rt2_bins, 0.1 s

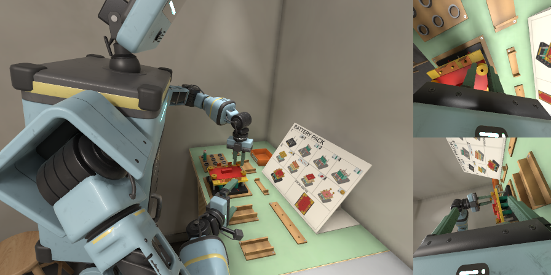R 328 62 129, 61 79 0, 1 -1 -100, 110. L 407 336 105, 0 0 -100, 88 -48 0, 25. Base. Camera 183 -563 633, 7 91 -40, 100 -8 0

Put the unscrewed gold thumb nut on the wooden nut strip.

0 128 128 128 128 128 128 0 128 128 129 127 129 88 219 128 128 128
